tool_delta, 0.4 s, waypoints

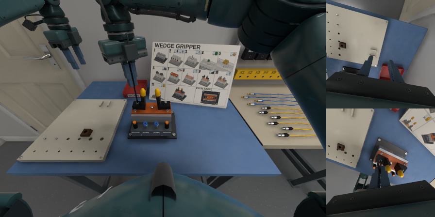R -100 178 318, 3 100 -4, 79 0 62, 4. L -359 176 470, 0 100 0, 0 0 100, 43. Base. Head 0 43. Camera 1245, 0 68 73, 100 0 0

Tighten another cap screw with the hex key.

R498506501506500611496 L500501500500500500500 B500500500
